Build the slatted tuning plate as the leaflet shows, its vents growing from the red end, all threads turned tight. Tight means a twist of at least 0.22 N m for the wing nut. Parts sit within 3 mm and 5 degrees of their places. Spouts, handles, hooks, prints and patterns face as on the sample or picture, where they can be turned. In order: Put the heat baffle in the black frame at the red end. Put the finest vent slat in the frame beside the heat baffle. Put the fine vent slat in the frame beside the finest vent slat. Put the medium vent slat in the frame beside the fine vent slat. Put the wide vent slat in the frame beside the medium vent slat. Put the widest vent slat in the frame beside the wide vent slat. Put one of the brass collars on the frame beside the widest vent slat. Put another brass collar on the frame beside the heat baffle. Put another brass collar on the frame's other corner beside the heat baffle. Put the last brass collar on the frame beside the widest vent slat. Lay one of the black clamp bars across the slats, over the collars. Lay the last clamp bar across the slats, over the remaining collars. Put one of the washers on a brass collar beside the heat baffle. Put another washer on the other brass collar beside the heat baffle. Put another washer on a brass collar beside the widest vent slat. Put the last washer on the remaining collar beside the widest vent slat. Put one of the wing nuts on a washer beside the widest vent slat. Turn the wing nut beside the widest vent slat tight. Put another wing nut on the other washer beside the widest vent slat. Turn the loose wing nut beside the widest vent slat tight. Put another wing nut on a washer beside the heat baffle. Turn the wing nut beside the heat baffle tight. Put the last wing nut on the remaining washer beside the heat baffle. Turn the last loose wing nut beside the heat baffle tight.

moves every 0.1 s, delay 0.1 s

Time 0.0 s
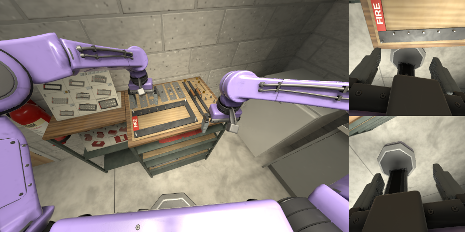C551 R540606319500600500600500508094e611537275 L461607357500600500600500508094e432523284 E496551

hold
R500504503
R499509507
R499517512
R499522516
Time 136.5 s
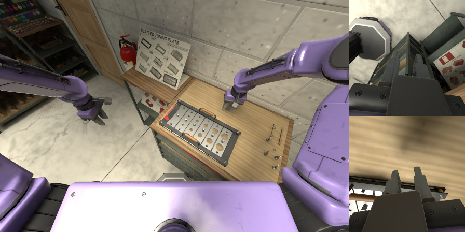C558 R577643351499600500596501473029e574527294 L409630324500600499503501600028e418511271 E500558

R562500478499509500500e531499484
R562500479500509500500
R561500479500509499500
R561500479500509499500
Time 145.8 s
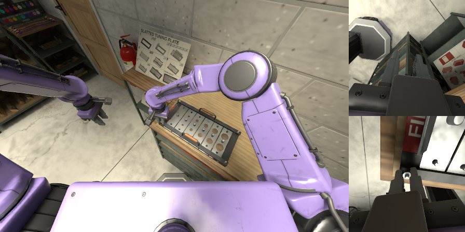C558 R478652335500600499597500475015e536544303 L409630324500600499503501600028e418511271 E500558

hold
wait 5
R500500499500500500510
R500500499500500500508
hold
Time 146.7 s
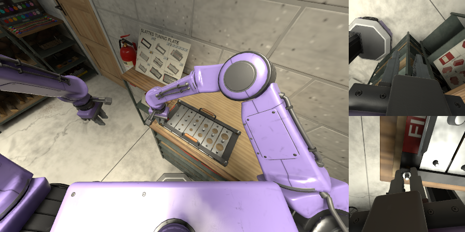C558 R478652335500600500597500475022e536544303 L409630324500600499503501600028e418511271 E500558

hold
R500497500
R500492500
R501485500
R500478500
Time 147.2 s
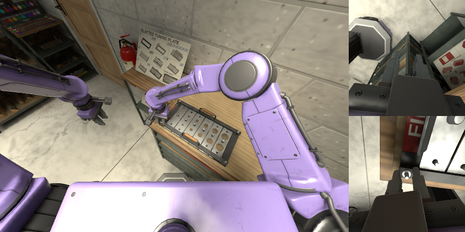C558 R478650335500600500597500475023e536543302 L409630324500600499503501600028e418511271 E500558

R500475500
R500476500
R501483500
hold
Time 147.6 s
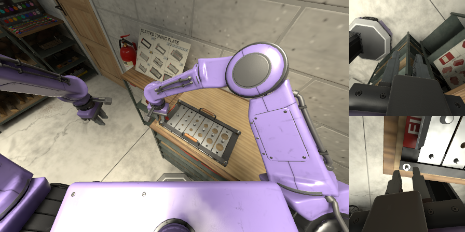C558 R478643335500600500597500475023e538539301 L409630324500600499503501600028e418511271 E500558

R500497500
hold
hold
B500500497
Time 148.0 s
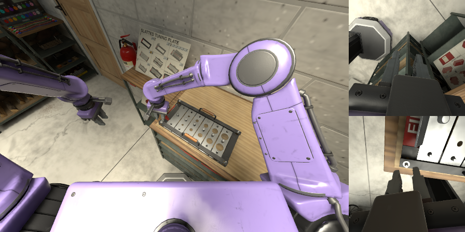C558 R478640335500600500597500475023e538538300 L409630324500600499503501600028e418511271 E500558

B500500488
B500500475
R502500500 B500500460
L502499501 B500500448
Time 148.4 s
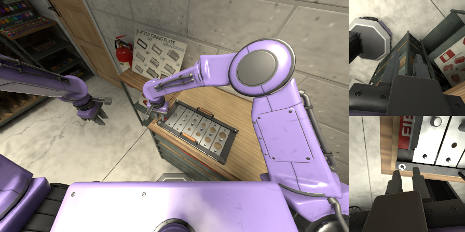C558 R479640335500600500597499475023e539538300 L409630324500600500503500600028e419511271 E500558

R503500501 L503499501 B500500437
B500500429
R501500500500501500500 B500500422
L501500500 B500500419
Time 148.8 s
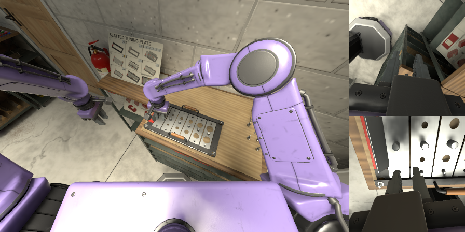C558 R479641335500600500597500475023e538538300 L409630324500600499503501600028e419511271 E500558

B500500418
B500500419
L500500500 B500500423
B500500429
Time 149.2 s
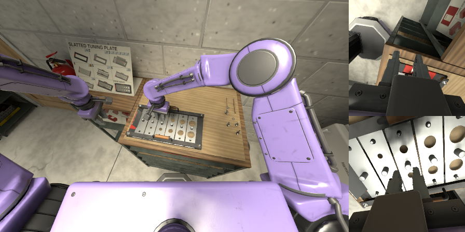C558 R479641335500600500597500475023e538538300 L409630324500600499503501600028e418511271 E500558

B500500438
B500500448
L499500499 B500500461
B500500475
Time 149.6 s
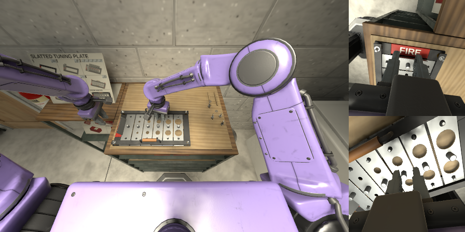C558 R479641335500600500597500475023e538538300 L409630325500600499503501600028e418511271 E500558

B500500488
R498500499500499500500 L498500499
hold
hold
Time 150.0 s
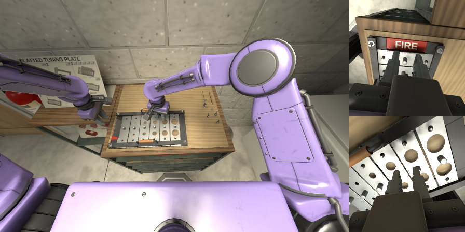C558 R479641335500600500597500475023e538538300 L409630324500600499503501600028e418511272 E500558

hold
hold
R507500504500500500505
R515501509500499500500
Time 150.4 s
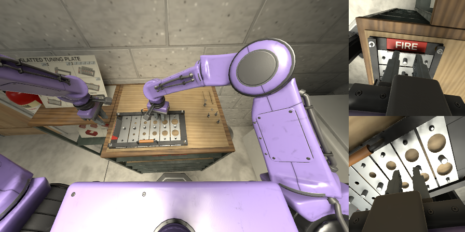C558 R479641335500600500597500475027e538538300 L409630324500600499503501600028e418511271 E500558

R527501517500498500500
R538502524500498500500
R548503530500497500500
R554503533500497500500e538506510
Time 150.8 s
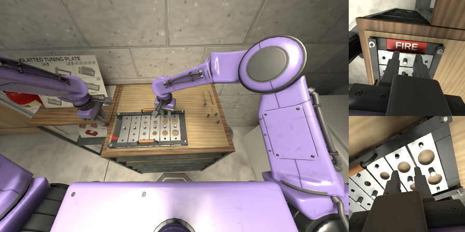C558 R491641342500600500598500478028e546538302 L409630324500600499503501600028e418511271 E500558

R556503535500496500500e540509510
R557503536500497500500e539510508
R557503536500497500500e535511506
R557503536500497500500e533513505
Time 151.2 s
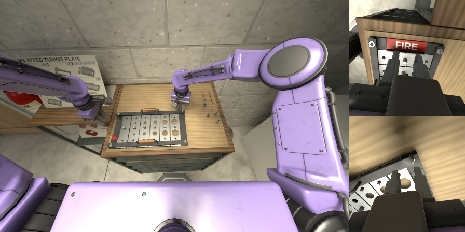C558 R510642355500600499598500482028e560541305 L409630324500600499503501600028e418511271 E500558

R557503536501496500500e532514504
R557503536501496499500e529517504
R557503535501496499500
R556503535500497499500
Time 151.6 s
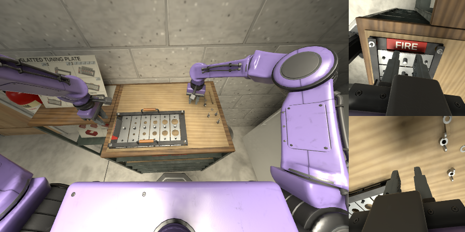C558 R531643368500600500599500487028e571547307 L409630324500600499503501600028e418511271 E500558

R551503532500497500500
R544502528
R533502520500498500500
R522501514
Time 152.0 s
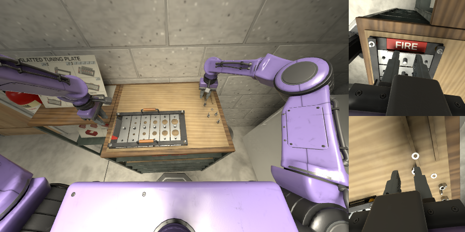C558 R547644378500600499599500490028e576553308 L409630324500600499503501600028e418511271 E500558

R511501507
R504500503
hold
hold
R500505500501500500500
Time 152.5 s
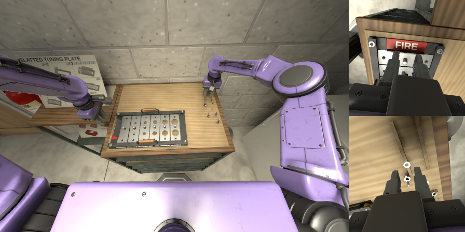C558 R550644380500600499600500490028e577555308 L409630324500600499503501600028e418511271 E500558

R500511500
R499517499
R499520499
R499520499
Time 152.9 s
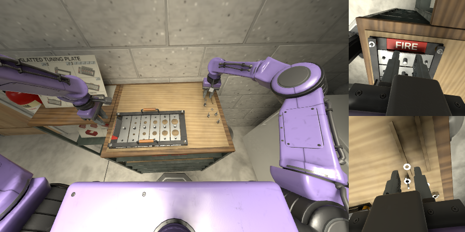C558 R550648380500600500600500490028e576557309 L409630324500600499503501600028e418511271 E500558

R500518500e500512503
R500514500e502510501
R500510500
hold
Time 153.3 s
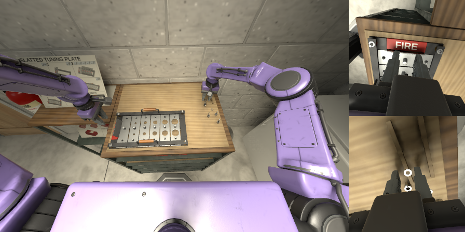C558 R550654380500600500600500490028e576560310 L409630324500600499503501600028e418511271 E500558

hold
hold
R500500500501500500483
hold
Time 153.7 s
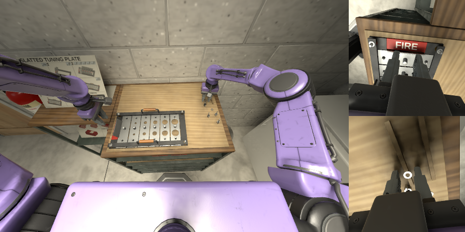C558 R550656380500600500600500491028e576562310 L409630324500600499503501600028e418511271 E500558

hold
hold
R499496499
R498489498500499499496
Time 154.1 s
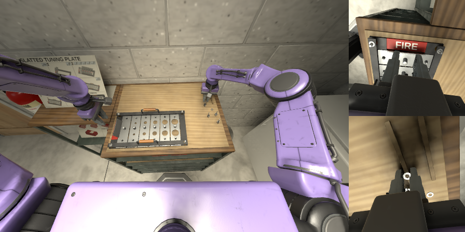C558 R550656380500600501600500490015e576561310 L409630324500600499503501600028e418511272 E500558

R492482495500498500500
R483477488500496500500
R470478480499493500500
R459480473499491500500
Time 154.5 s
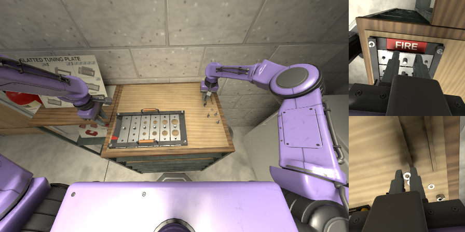C558 R544649376500600501600500495015e576554308 L409630324500600499503501600028e418511271 E500558

R452484469499489500500
R449486467500489500500e487479495
R448487466500488500500e485482496
R449487467500489500500e483484496
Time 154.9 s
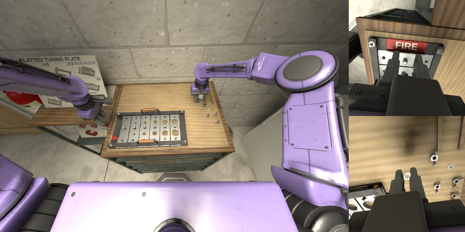C558 R527643365500600501600500508015e571546307 L409630324500600499503501600028e418511271 E500558

R453489469499490500500
R459492473499491500500
R469498479499493500500
R480504487500495501500
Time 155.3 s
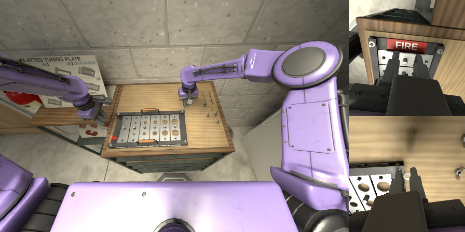C558 R512640355501600501598499520015e564542306 L409630324500600499503501600028e418511272 E500558

R490507493
R496505497
hold
hold
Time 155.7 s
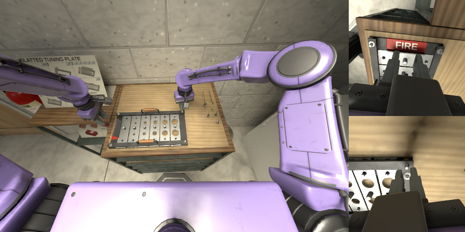C558 R509642353500600501598500522015e563542306 L409630324500600499503501600028e418511271 E500558

hold
R500506501
R499512502499500499500
R499516502
R499514502
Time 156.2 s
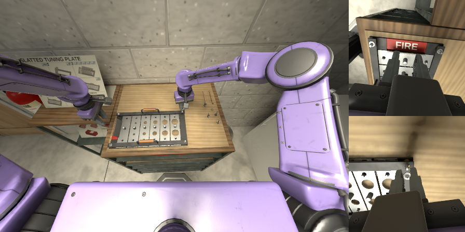C558 R509644354500600500598500522015e561544307 L409630324500600499503501600028e418511272 E500558

R500511501
R500508500
R501507499
R501508499e502506502
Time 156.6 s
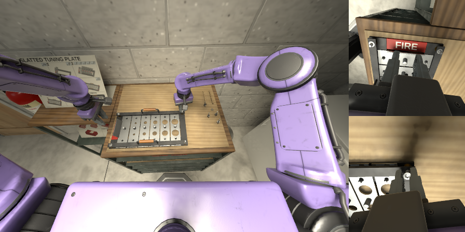C558 R509648354501600500598499522015e560546308 L409630324500600499503501600028e418511271 E500558

R500509500
R500508500
R500505501
hold
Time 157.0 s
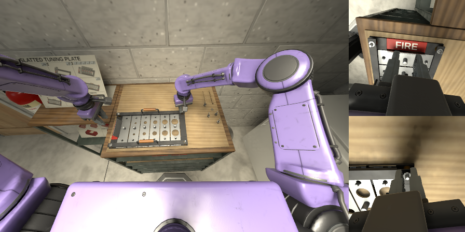C558 R509651354501600500598500522015e561548308 L409630324500600499503501600028e418511271 E500558

hold
hold
R500500500500500500510
R500500500500500500509
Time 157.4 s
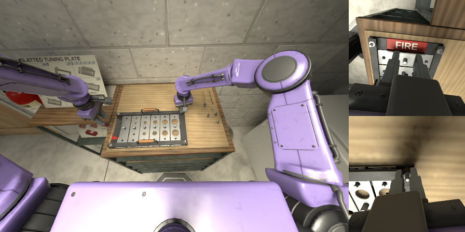C558 R509651354501600500598500522015e561548309 L409630324500600499503501600028e418511271 E500558

R500499500
hold
R500498499
R500492499
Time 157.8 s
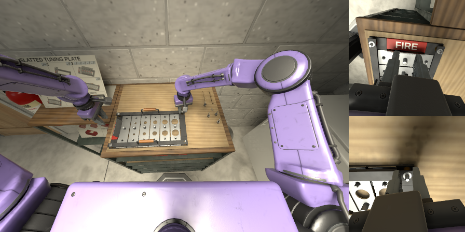C558 R509651354501600500598499522024e561548308 L409630324500600499503501600028e418511271 E500558

R502484500500499500505
R513477502500495500500
R528476504500489500500
R546483507500483500500e542494492
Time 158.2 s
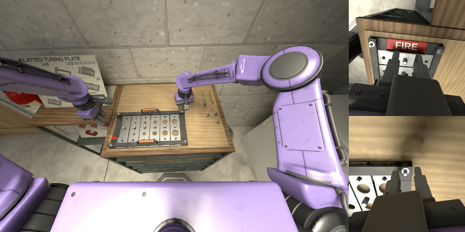C558 R513645354501600500596499527029e565544307 L409630324500600499503501600028e419511271 E500558

R557491509500479501500e549502492
R563498510500477500500e551508491
R564501510499477500500
R563501510500477500500
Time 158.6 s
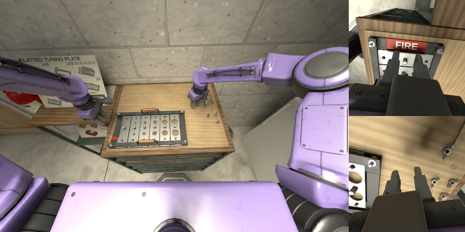C558 R533642358500600500586500552029e582546303 L409630324500600499503501600028e418511271 E500558

R561501509500477500500
R557501508500479499500
R549504507500482499500e529514489
R533509505500488499500e519514494
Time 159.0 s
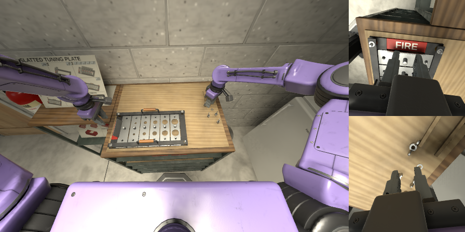C558 R554643361500600500569500572029e595549299 L409630324500600499503501600028e418511271 E500558

R516513503500493500500e509512499
R505510501
R500505501
hold
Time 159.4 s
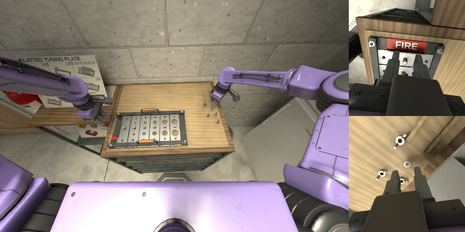C558 R558646362500600500564500576029e598553298 L409630324500600499503501600028e418511271 E500558

hold
hold
R500505499
R500511499500501500500
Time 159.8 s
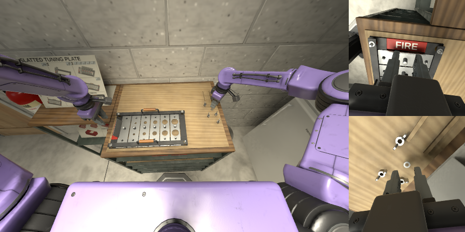C558 R558647362500600500565500576029e597553299 L409630324500600499503501600028e418511271 E500558

R500518499
R500520500
R500520500
R500518499
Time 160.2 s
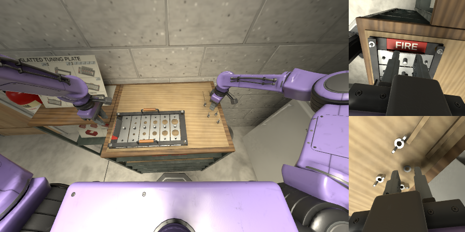C558 R558654362500600500565500576029e596556300 L409630324500600499503501600028e418511271 E500558

R500514500
R500510500
R500505500
hold
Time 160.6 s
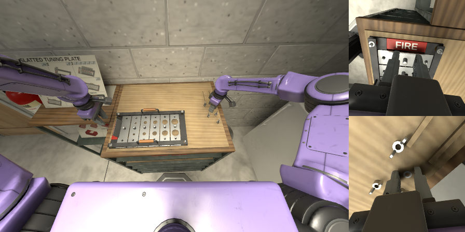C558 R558658362500600500565500576028e595557301 L409630324500600499503501600028e418511271 E500558

R500501500500500500483
hold
hold
hold
R500499500500500500496
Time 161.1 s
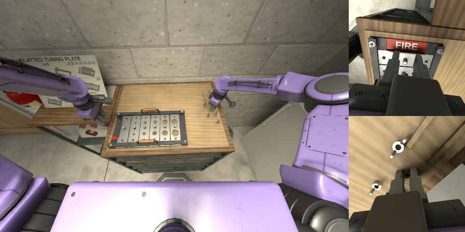C558 R558658362500600500565500576015e595557301 L409630324500600499503501600028e418511272 E500558

R500493500
R499485499
R494477493500496500500e506489493
R487474484500492500500e508486490
R479477474500486500500
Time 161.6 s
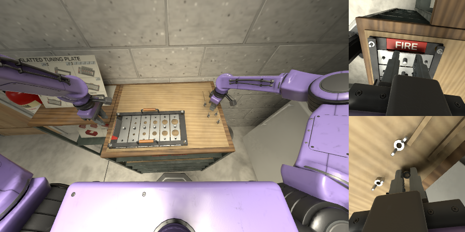C558 R557652360500600500563500577014e597554299 L409630324500600499503501600028e418511271 E500558

R473484467500482500500
R469490462499479500500
R468492461499478500500
R468493461499478500500e500492497
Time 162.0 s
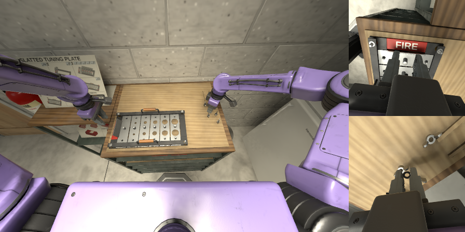C558 R548646349500600500545500589014e598548296 L409630324500600499503501600028e418511271 E500558

R468493461500478500500e499493498
R468494461500479500500e496494500
R468493461500479500500e493492501
R468493461499479500500e491492502
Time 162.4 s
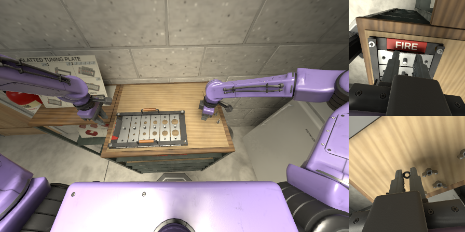C558 R538645337500600500523499597014e597547296 L409630324500600499503501600028e418511272 E500558

R468493461499478500500e489492503
R468493461499478500500e487493504
R468493461500478500500e484493506
R468493462500479500500
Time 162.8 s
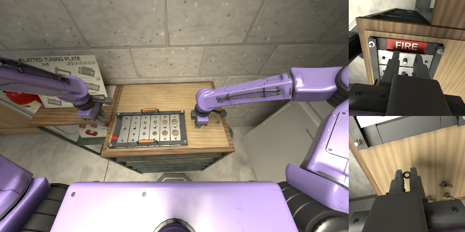C558 R527642323500600500496500600014e594543297 L409630324500600499503501600028e418511271 E500558

R469494463500479500500
R473495467499482501500
R477497472499484501500
R485503481499490501500
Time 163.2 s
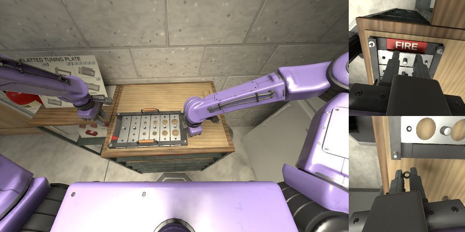C558 R516640310501600500471500596014e586541299 L409630324500600499503501600028e418511272 E500558

R491508489500494500500
R497508496
hold
R500501500
